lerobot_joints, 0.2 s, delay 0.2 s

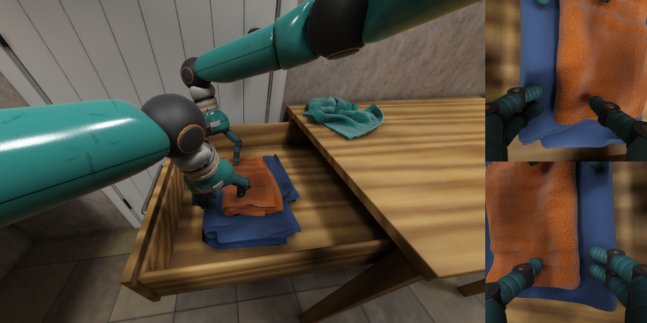R joints 64 38 -64 51 83 -91 -30, 477 -269 743, -36 1 -93, 56 80 -21, 53, tips 0 -35 145, 12 34 146, -12 34 147. L joints 68 4 -78 74 55 -62 141, 374 -191 742, 11 -32 -94, -57 -79 20, 52, tips 0 35 146, 12 -34 146, -12 -34 147. Torso joints 486. Base. Head -43 40. Camera 170 -58 1052, 56 -52 -64, -68 -73 0
{"right_j1.pos": 63.7, "right_j2.pos": 37.9, "right_j3.pos": -64.2, "right_j4.pos": 51.1, "right_j5.pos": 83.0, "right_j6.pos": -91.3, "right_j7.pos": -29.8, "right_grip.pos": 42, "right_thumb_x.pos": 0.0, "right_thumb_y.pos": -35.4, "right_thumb_z.pos": 145.4, "right_index_x.pos": 11.5, "right_index_y.pos": 34.2, "right_index_z.pos": 146.2, "right_middle_x.pos": -11.5, "right_middle_y.pos": 34.5, "right_middle_z.pos": 146.5, "left_j1.pos": 68.3, "left_j2.pos": 3.6, "left_j3.pos": -78.3, "left_j4.pos": 73.6, "left_j5.pos": 54.5, "left_j6.pos": -62.0, "left_j7.pos": 141.3, "left_grip.pos": 42, "left_thumb_x.pos": 0.0, "left_thumb_y.pos": 35.5, "left_thumb_z.pos": 145.5, "left_index_x.pos": 11.5, "left_index_y.pos": -34.0, "left_index_z.pos": 146.2, "left_middle_x.pos": -11.5, "left_middle_y.pos": -34.0, "left_middle_z.pos": 146.7, "t1.pos": 485.5, "forward.pos": 0.0, "left.pos": 0.0, "turn_left.pos": 0.0, "pan.pos": -43.0, "tilt.pos": 40.0}

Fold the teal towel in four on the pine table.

{"right_j1.pos": 65.7, "right_j2.pos": 43.3, "right_j3.pos": -63.8, "right_j4.pos": 59.8, "right_j5.pos": 86.9, "right_j6.pos": -92.3, "right_j7.pos": -26.3, "right_grip.pos": 32, "right_thumb_x.pos": 0.0, "right_thumb_y.pos": -28.2, "right_thumb_z.pos": 145.4, "right_index_x.pos": 11.5, "right_index_y.pos": 28.1, "right_index_z.pos": 146.2, "right_middle_x.pos": -11.5, "right_middle_y.pos": 27.4, "right_middle_z.pos": 146.6, "left_j1.pos": 74.1, "left_j2.pos": 6.1, "left_j3.pos": -77.4, "left_j4.pos": 80.4, "left_j5.pos": 56.2, "left_j6.pos": -68.8, "left_j7.pos": 145.7, "left_grip.pos": 30, "left_thumb_x.pos": 0.0, "left_thumb_y.pos": 26.5, "left_thumb_z.pos": 145.5, "left_index_x.pos": 11.5, "left_index_y.pos": -26.3, "left_index_z.pos": 146.2, "left_middle_x.pos": -11.5, "left_middle_y.pos": -27.1, "left_middle_z.pos": 146.8, "t1.pos": 485.0, "forward.pos": 0.0, "left.pos": 0.0, "turn_left.pos": 0.0, "pan.pos": -42.9, "tilt.pos": 40.0}
